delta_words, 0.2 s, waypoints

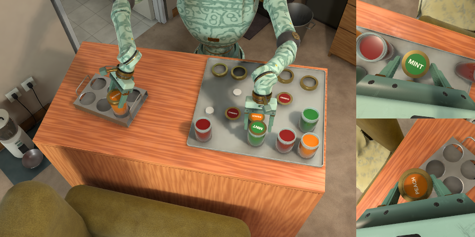R -356 1166 873, -42 86 -28, -55 0 83, 74. L 199 1194 724, -7 91 -40, -98 1 18, 77. Base. Camera 1297, -7 84 55, 100 9 0

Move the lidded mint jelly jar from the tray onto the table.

R right 4 down 13 tipaway 0 close 11 L right 1 down 24 tipaway 0 B500500500
